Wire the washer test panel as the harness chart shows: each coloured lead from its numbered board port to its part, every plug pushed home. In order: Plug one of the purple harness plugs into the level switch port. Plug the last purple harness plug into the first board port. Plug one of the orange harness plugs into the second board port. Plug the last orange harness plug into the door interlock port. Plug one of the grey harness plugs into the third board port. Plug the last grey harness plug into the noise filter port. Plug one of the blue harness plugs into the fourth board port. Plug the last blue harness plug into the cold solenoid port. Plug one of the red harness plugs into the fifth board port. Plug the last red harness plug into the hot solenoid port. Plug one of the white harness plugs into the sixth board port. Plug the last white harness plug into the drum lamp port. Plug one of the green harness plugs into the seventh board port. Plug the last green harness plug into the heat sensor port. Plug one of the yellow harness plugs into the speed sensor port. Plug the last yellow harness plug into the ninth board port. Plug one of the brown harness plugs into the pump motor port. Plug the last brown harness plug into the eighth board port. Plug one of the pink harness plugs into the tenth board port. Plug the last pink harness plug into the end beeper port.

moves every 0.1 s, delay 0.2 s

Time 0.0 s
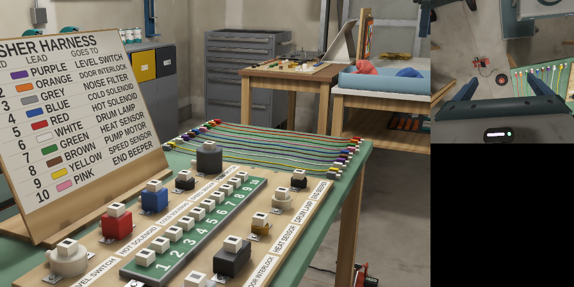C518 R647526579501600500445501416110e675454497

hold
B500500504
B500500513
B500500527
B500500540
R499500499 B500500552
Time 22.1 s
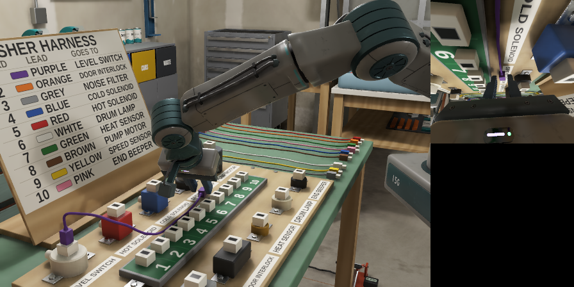C518 R492599475519577561405500530023e559517426

hold
R500500500500499500477
hold
hold
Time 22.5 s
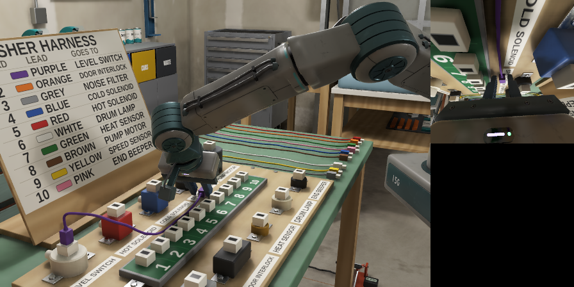C518 R492599475519577561404500529013e559518426

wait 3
R500498500
R500495500
R500489500
R500485500e504494498
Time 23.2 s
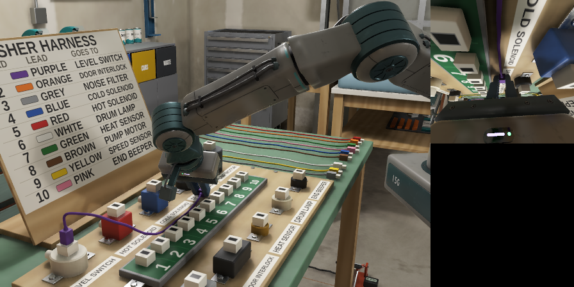C518 R492599475519577561404500529013e560517426

R499481497498501501500
R498479494496501502500
R497476490494501503500
R496477485491501504500
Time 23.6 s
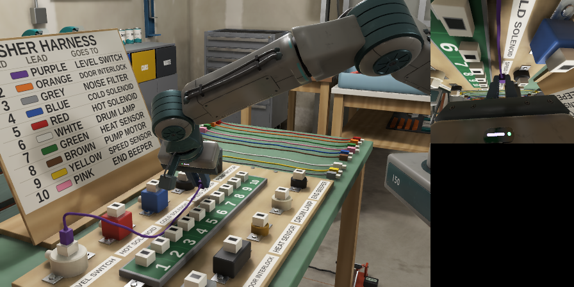C518 R491592474518578560404500530013e562512427

R494479479487501505500
R492480476485501506500
R491482472483501507500
R491483470482502507500
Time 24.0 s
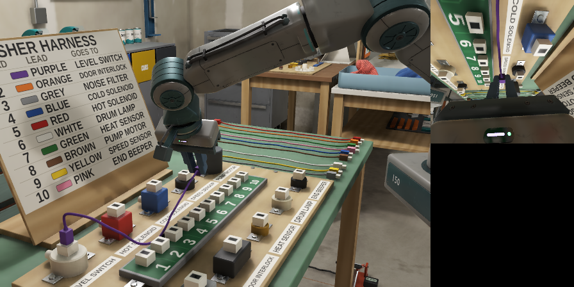C518 R489582467514587547405498531013e565503430

R491482470482502507500
R491482470482502507500
R492482470481502508500
R491482470481502508500
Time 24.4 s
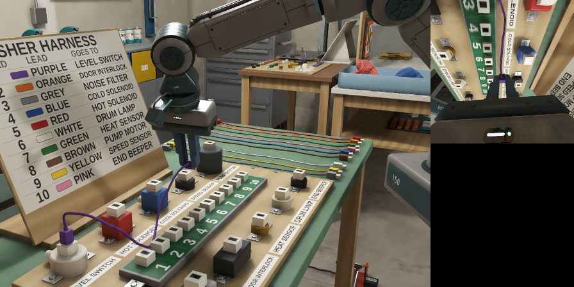C518 R486575454505597523406497534013e567494436

R491481470482501507500
R490481470482501507500
R491484470481502508500
R491489470481502508500
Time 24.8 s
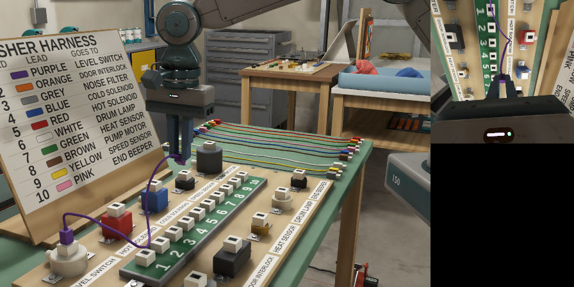C518 R482567441495600497407497537013e570487442

R491495470482502508500
R490501470482502507500
R491507471482502507500
R491512471482501508500
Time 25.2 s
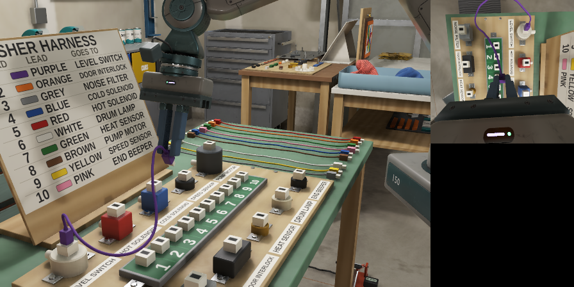C518 R478564428484594471408497540013e572483447

R490516471482502508500e492504508
R491519472482502507500e489507509
R492521475484502507500e486510510
R493521479486501506500e485511510
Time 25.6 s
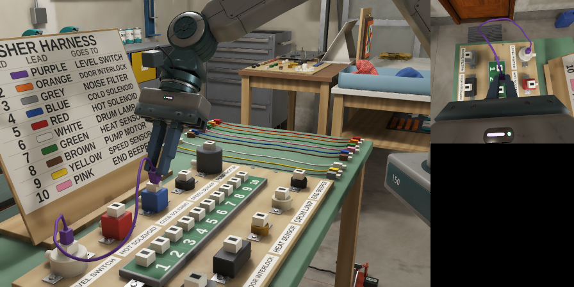C518 R474569416474581448410498543013e568484451

R495521483489501505500e485513507
R496521487491501504500e486513505
R498519493
R499516496497500501500
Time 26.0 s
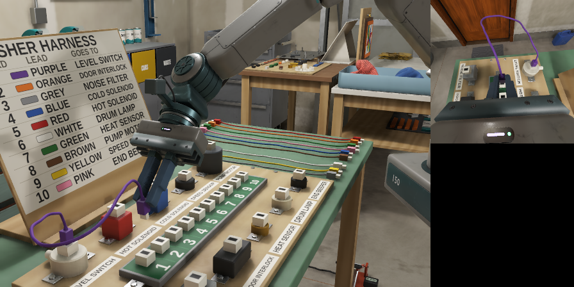C518 R471578407467567434410499545013e562489454

R500511499
R500507500
hold
hold
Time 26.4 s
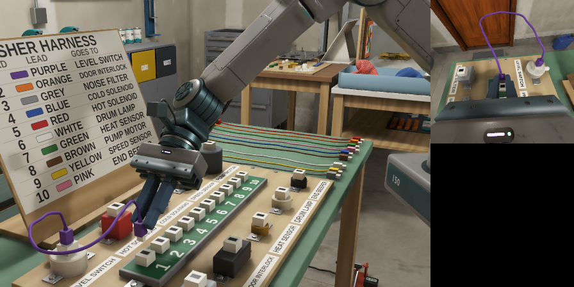C518 R471584405466564431411500545013e560492454

hold
hold
hold
R501505501
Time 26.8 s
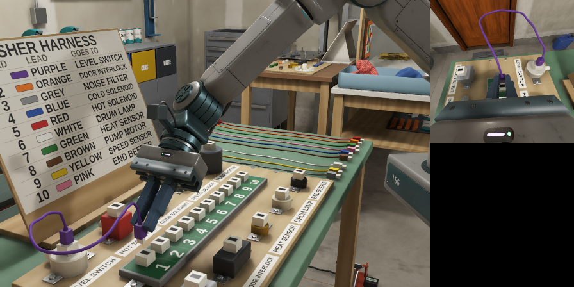C518 R471584405466564431411500545013e560492454

R503508502
R503510503
R502509503
R501509501
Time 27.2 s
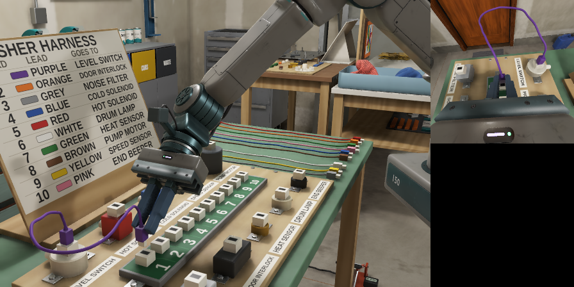C518 R472586406466564431411500545013e559493455

R500507499
R500506499
R500507500
R500507500
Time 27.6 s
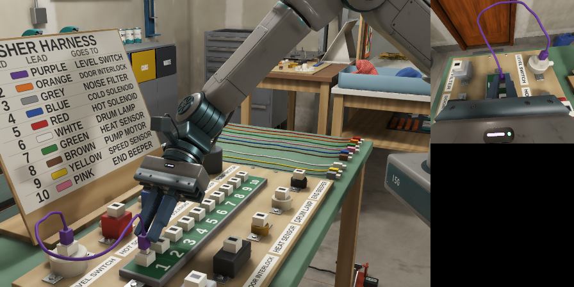C518 R472589406465564431411500545013e558494455

hold
hold
R500508499
R499511498502500499500
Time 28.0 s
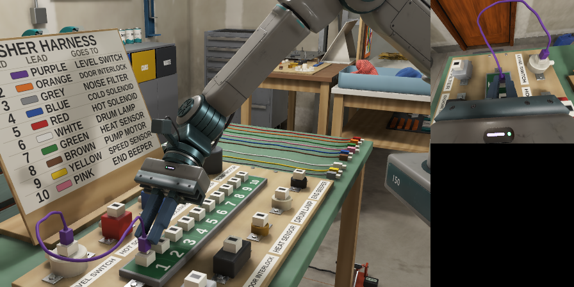C518 R472590406465563431411500545013e558495455

R499513497
R499515497
R499512497
hold
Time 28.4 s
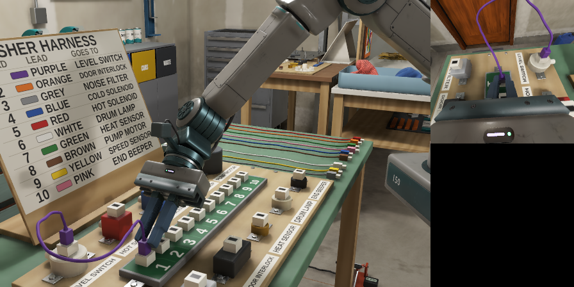C518 R472591406465564431411499545013e557496455

hold
R499506498
R500501500501500499500
R500499500
R501498500
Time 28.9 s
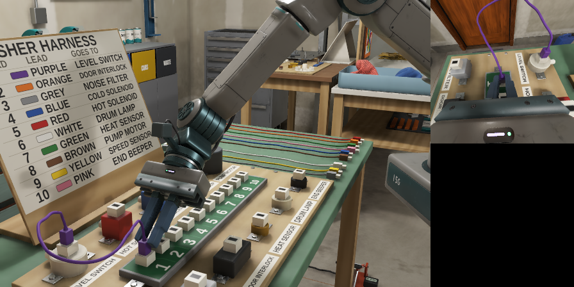C518 R472591406465564431411500545013e557495455

hold
hold
R500503499
R500507498
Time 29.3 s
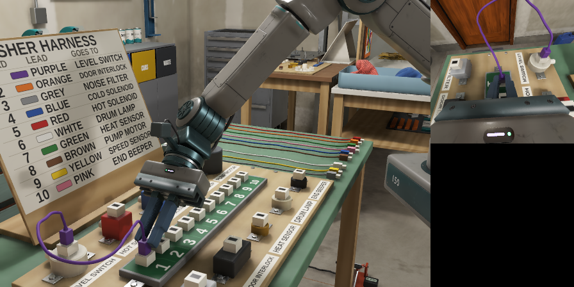C518 R472591406465564432411499545013e557495455

hold
hold
R500505499
R500503500
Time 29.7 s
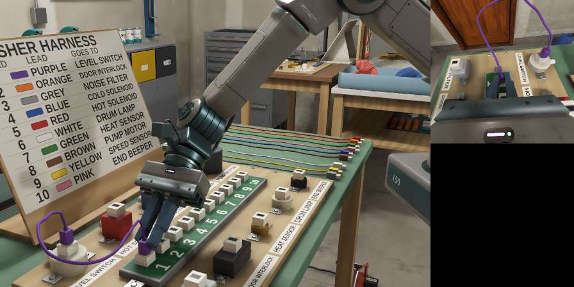C518 R472591406465563431411499545013e557495455

R500502500
R500502500500500500513
hold
hold
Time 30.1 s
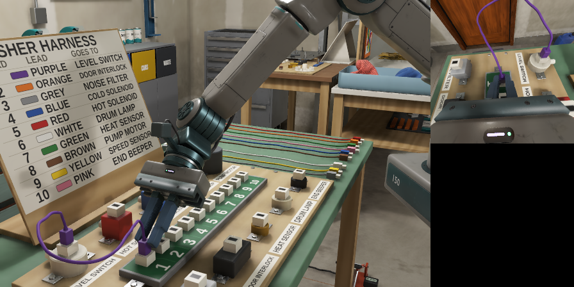C518 R472591406465564431411500545015e557495455

hold
hold
R501498502
R502494504
R504489507
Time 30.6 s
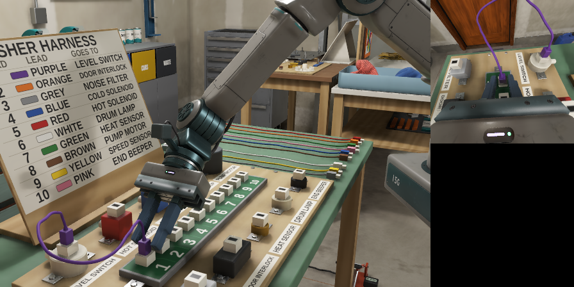C518 R472592406465564431411500545026e557495455

R506484511
R507477516501499500500
R508471520
R509466525502498500500
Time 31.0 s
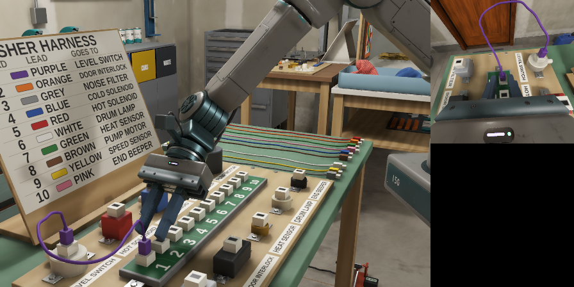C518 R474586410465564431410500545026e561490458

R509463529504496501500e520477507
R507462533507494502500
R507463534508493503500
R505466540510492504500
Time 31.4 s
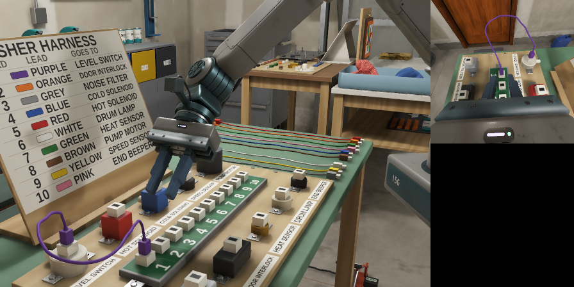C518 R478572421467566433409496541026e569480461

R505470545511491504500
R505478548512490504500
R505485550512490504500
R505492554512491504500
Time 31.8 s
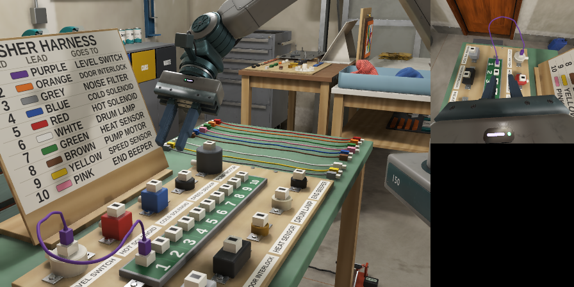C518 R480558438471574440405486528026e575474467

R506497556512491504500
R507501558512490504500
R506502559513490504500
R506502559513490504500
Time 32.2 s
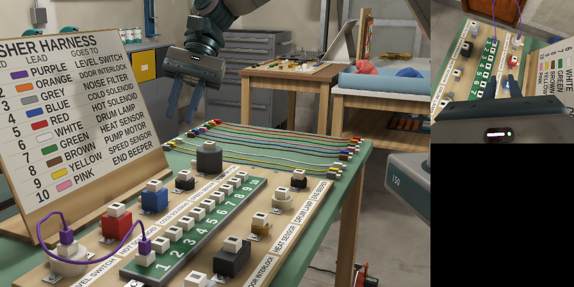C518 R482555462474582450404476512026e576472473

R506502559512490504500e497502511
R506503559512490504500
R506503559512491504500
R506502559512491504500
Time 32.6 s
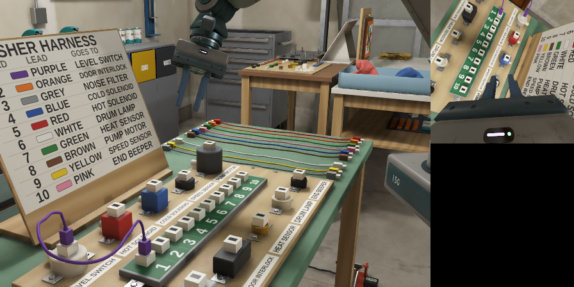C518 R485556487475589461405470492026e575473478

R506502560513491504500
R506503560513490504500
R506502559513490505500
R505503559512491505500
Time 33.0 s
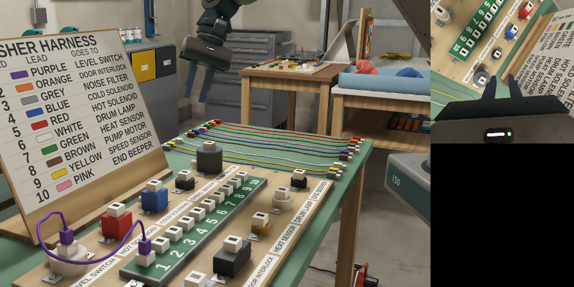C518 R487557512474593474409467474026e574474486

R505506558512491504500
R505509558513490504500
R506512557513490504500
R506515556512491505500
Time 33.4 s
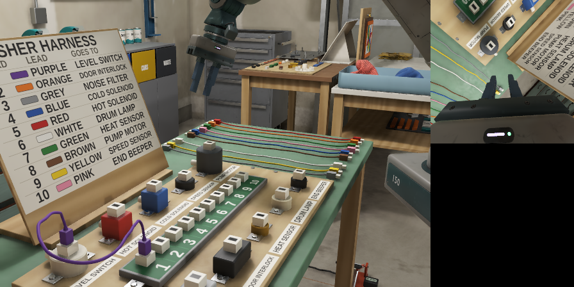C518 R489559537470595487417468455026e572476494

R505518556512491505500e493512521
R505520555512491504500e493513522
R506521554513491504500
R506522555513491505500
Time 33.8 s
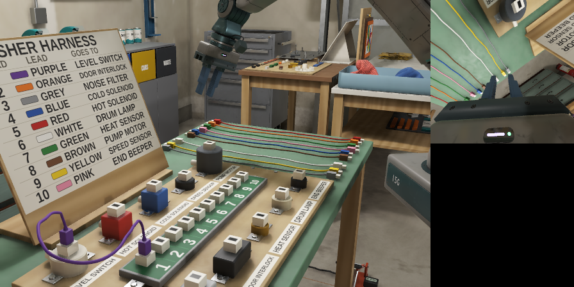C518 R492566561465594499426472438026e569481504

R506522555512491505500
R505521555512491504500
R505521555512491504500
R505521554512491505500
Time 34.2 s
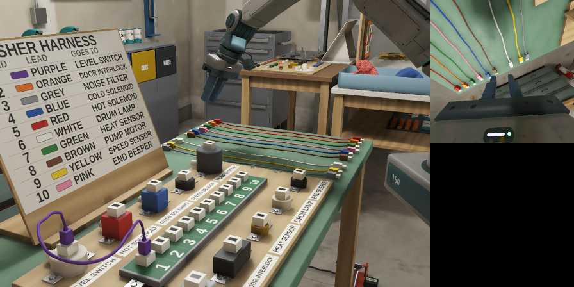C518 R494575584459591510437480425026e569488517

R505521553512491505500
R505519550512491504500
R505517546511492504500
R504514538509494504500
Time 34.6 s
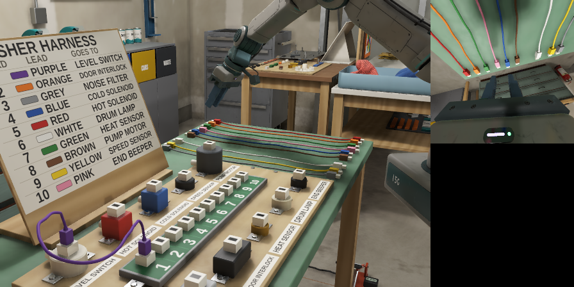C518 R496584607452585519450491414026e571498533

R503511529507495503500
R500507519504497502500
R500504512503498501500
hold
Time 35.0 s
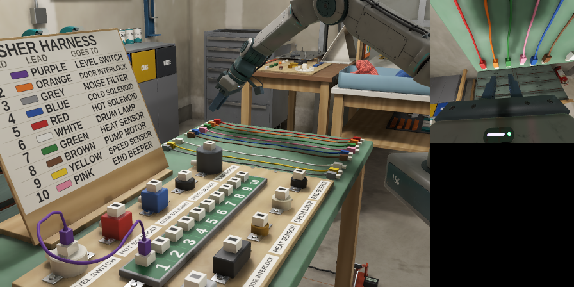C518 R497590622446581524458499409026e574506543

hold
hold
hold
R500500500
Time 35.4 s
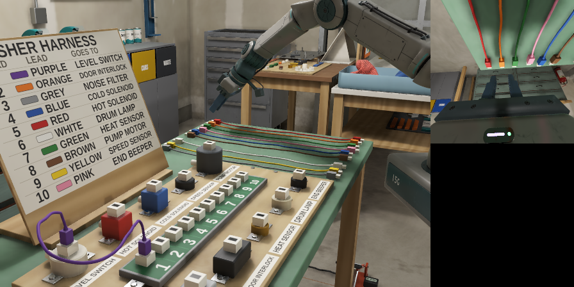C518 R497590624445580525459500409026e574507543

hold
R500500500500500501500e498501498
R500502500501500502500
R499504500502500504500
R499508501503500507500
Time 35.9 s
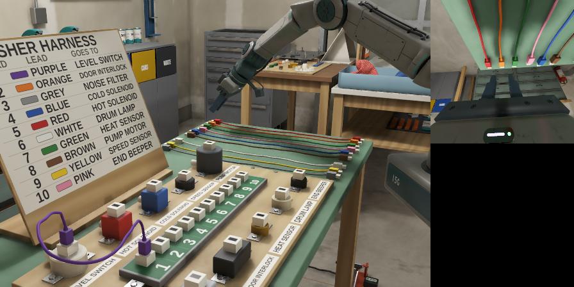C518 R497591624444579525459500409026e574507543

R498512501504499510500
R498514500504499510500
R499514500503500508500
R500515500502500504500
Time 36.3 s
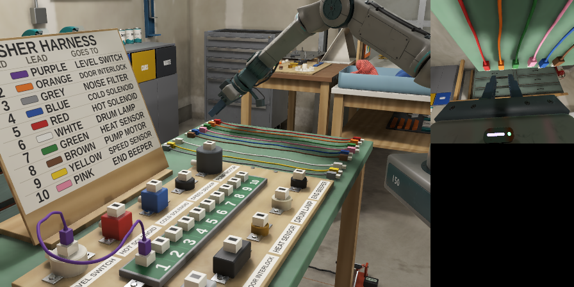C518 R496595625435570528460500408026e582508550

R500515500
R500512500500500501500
R500509499
R500505500
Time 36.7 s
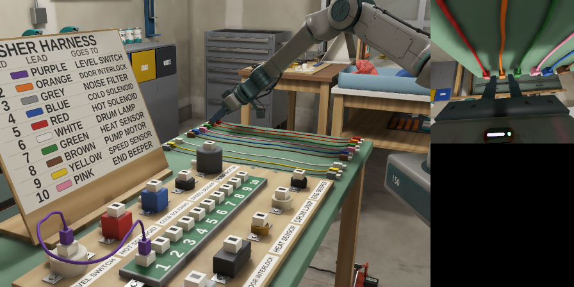C518 R496601624432567530460500408026e586512555

hold
hold
hold
R501500500500500500474
hold
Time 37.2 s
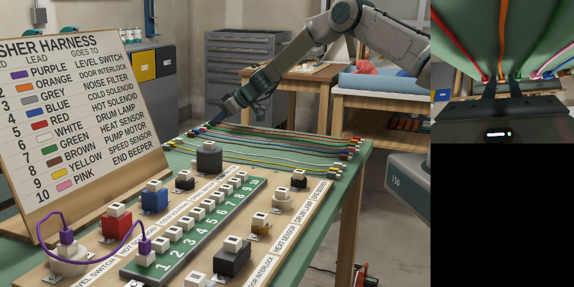C518 R496603624432567530460499408026e587513556

hold
hold
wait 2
R500497500
R500494500
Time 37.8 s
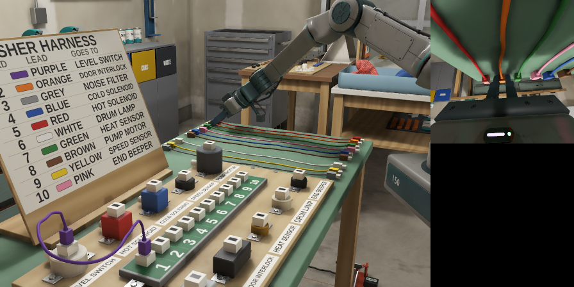C518 R496603624432567530460499408013e587513556

R500489500
R500485499
R499478495499500500500
R499472491498501500500
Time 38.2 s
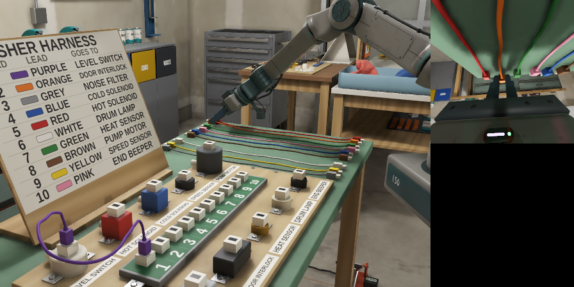C518 R496599625432567530460500408013e587510554

R498466485497502500500
R499463479495503500500
R498461471493504500500
R497459467492505500500
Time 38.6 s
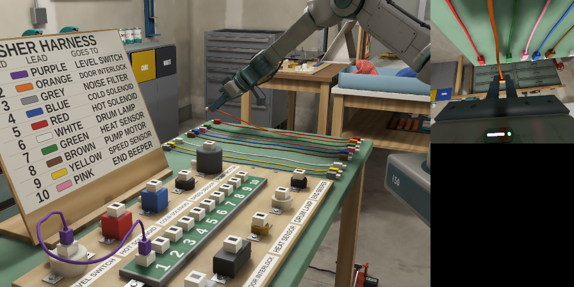C518 R496585619432568528457495410013e586499546

R496458463491506500500
R496458461490506499500
R497458460490506499500
R496458460490506500500
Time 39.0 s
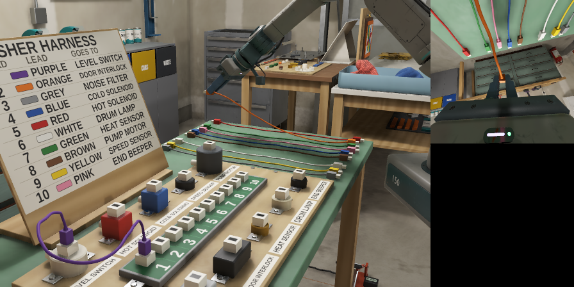C518 R494567603435571525450484415013e584484530

R496458461490506500500
R496459461490505500500
R496459460490505500500
R496460459490506500500
